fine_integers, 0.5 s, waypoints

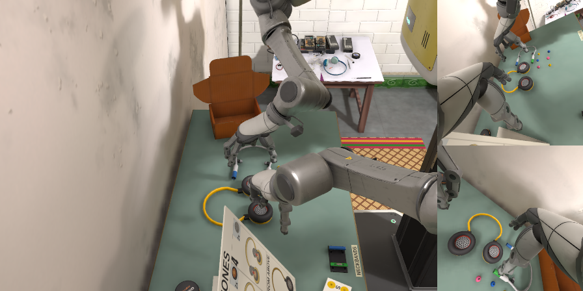R 513 103 120, 0 0 -100, 100 -4 0, 99, tips 9 -6 134, 26 109 136, 7 109 135, -11 43 71. L 473 299 153, 0 0 -100, -50 86 0, 99, tips 9 7 134, 26 -108 135, 7 -109 135, -11 -43 71. Camera 528 898 887, 7 -74 -67, -100 -3 -6
51297,10316,11989,22623,21744,35,9871,937,-595,13359,2561,10925,13582,728,10866,13531,-1068,4312,7069,47280,29937,15304,-8178,30319,20,9888,927,654,13359,2579,-10840,13549,661,-10869,13505,-1073,-4328,7082

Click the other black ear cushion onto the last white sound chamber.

51331,10332,13228,22240,22136,14,9837,946,-623,13364,2550,10842,13586,722,10952,13526,-1070,4310,7084,47292,29953,15287,-8180,30314,34,9908,951,645,13362,2553,-10837,13568,657,-10890,13503,-1097,-4326,7078
